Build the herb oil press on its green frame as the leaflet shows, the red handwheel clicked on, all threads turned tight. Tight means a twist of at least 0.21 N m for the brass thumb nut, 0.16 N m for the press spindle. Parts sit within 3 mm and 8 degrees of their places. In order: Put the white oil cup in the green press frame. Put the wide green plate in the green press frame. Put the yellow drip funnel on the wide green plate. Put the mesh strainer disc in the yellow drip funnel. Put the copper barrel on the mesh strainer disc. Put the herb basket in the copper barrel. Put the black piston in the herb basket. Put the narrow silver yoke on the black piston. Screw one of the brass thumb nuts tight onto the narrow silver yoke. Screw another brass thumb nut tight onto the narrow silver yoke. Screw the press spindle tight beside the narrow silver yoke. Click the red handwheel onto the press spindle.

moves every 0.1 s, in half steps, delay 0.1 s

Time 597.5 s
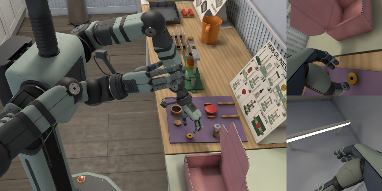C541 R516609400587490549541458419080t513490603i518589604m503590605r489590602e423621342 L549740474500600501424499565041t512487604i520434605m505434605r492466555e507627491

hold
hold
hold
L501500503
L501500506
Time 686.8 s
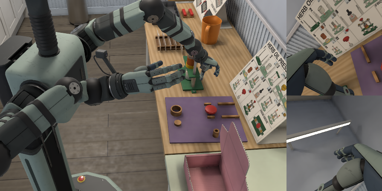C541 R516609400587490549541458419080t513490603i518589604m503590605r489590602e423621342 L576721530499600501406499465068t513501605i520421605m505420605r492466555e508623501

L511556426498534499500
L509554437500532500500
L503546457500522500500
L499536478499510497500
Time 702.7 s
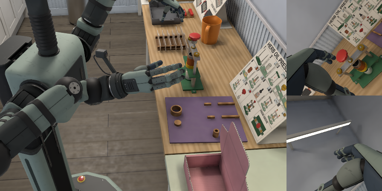C541 R516609400587490549541458419080t513490603i518589604m503590605r489590602e423622342 L533669579501600501400501492080t512507604i520415605m505415605r492466555e477592529

done
